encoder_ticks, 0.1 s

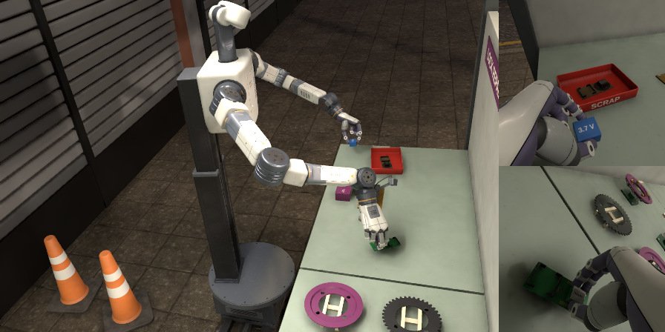R joints 59 55 -82 76 39 -76 106, 587 -487 39, 0 1 -100, 32 -95 -1, 16, tips 15 32 124, 23 63 126, 7 63 125, -10 40 59, -21 40 53. L joints 26 54 -52 105 53 -27 46, 530 162 73, 3 -58 -81, -99 10 -11, 14, tips 15 -27 124, 16 -66 125, 6 -45 63, -10 -43 56, -22 -42 51. Torso joints 806. Base. Camera 462 -1702 1101, -19 84 -51, 98 15 -13
2724,2669,1119,2912,2488,1186,3249,16,15,32,124,23,63,126,7,63,125,-10,40,59,-21,40,53,2348,2667,1459,3238,2652,1745,2572,14,15,-27,124,16,-66,125,6,-45,63,-10,-43,56,-22,-42,51,806,0,0,2048

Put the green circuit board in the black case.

2748,2689,1114,2993,2485,1166,3222,1,16,41,121,22,57,124,6,59,123,-10,41,57,-21,41,52,2349,2667,1460,3239,2653,1745,2572,0,17,-40,120,17,-53,121,6,-45,63,-10,-43,56,-22,-42,51,805,0,0,2048
